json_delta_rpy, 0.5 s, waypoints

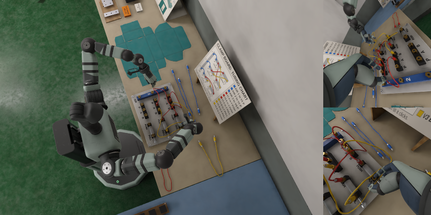R 521 -63 906, -68 33 -66, 73 28 -62, 13, tips 13 21 104, 13 57 106, 6 36 62, -8 34 56. L 421 228 987, -1 0 -100, -45 89 0, 13, tips 12 -22 104, 13 -57 106, 6 -37 62, -8 -34 55. Base. Camera 317 -449 2408, 8 33 -94, 94 -33 -4

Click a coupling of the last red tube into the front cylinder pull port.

{"right": {"position": {"x": 7.6, "y": -34.3, "z": 33.9}, "rotation": {"roll": 0.5, "pitch": -0.6, "yaw": -0.6}, "thumb": {"thumb_x": -0.2, "thumb_y": 0.1, "thumb_z": 0.0}, "index": {"index_x": 0.0, "index_y": -0.2, "index_z": 0.0}, "middle": {"middle_x": 0.0, "middle_y": 0.1, "middle_z": 0.2}, "ring": {"ring_x": 0.1, "ring_y": -0.2, "ring_z": -0.4}}, "left": {"position": {"x": 0.0, "y": -0.1, "z": 0.0}, "thumb": {"thumb_x": -0.1, "thumb_y": 0.1, "thumb_z": 0.0}, "index": {"index_x": -0.2, "index_y": -0.5, "index_z": -0.1}, "middle": {"middle_x": 0.0, "middle_y": 0.0, "middle_z": 0.1}, "ring": {"ring_x": 0.0, "ring_y": 0.1, "ring_z": -0.7}}, "base": {"forward": 0.2, "left": 0.0, "turn_left": 0.0}}
